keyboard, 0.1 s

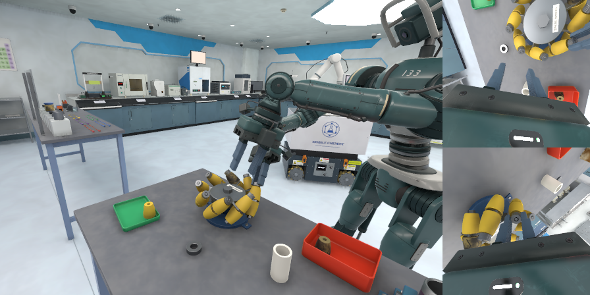R 126 307 604, -29 71 -64, 47 -48 -74, 20. L 62 207 489, -35 94 -4, 88 34 34, 45. Base. Camera 424, 1 31 95, 100 -3 0

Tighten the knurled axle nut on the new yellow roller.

R> k3 e8 l8 x11
